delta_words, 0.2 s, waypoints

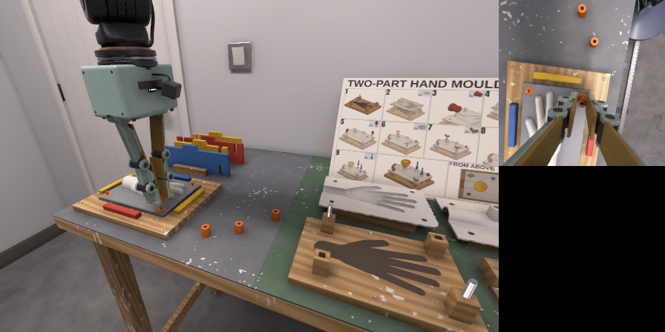R -197 236 414, 1 100 0, -40 0 -92, 17. Camera 308, -1 41 91, 100 2 0

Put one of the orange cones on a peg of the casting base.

R right 0 tipaway 0 close 17
